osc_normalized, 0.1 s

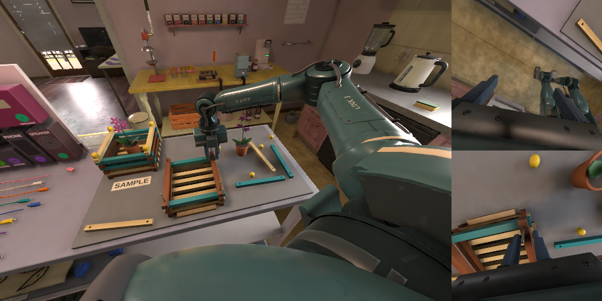R 477 -213 99, -6 2 -100, -31 -95 0, 25. L 297 358 190, -1 0 -100, -1 -100 0, 110. Base. Head -31 43. Camera 100 -43 513, 62 -38 -68, -52 -85 0

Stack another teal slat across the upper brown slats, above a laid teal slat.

[-0.003, -0.018, 0.097, 0.000, 0.000, 0.000, 0.55, 0.000, 0.000, 0.000, 0.000, 0.000, 0.000, -1.00, 0.000, 0.000, 0.000, 0.000, 0.000]
